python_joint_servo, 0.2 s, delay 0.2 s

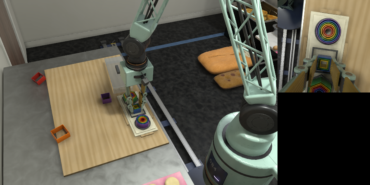R joints 43 22 137 -1 20 47, 391 -337 63, 0 -1 -100, 100 0 0, 35. Torso joints 23. Base. Camera 683 443 925, -27 -68 -68, -93 35 1
arm.servo_j([0.749, 0.385, 2.399, -0.009, 0.351, 0.827])
arm.gripper.move(0.035)
torso.move(0.023)
base.move(0.000, 0.000, 0.000)

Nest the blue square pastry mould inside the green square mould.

arm.servo_j([0.750, 0.385, 2.400, -0.003, 0.350, 0.820])
arm.gripper.move(0.046)
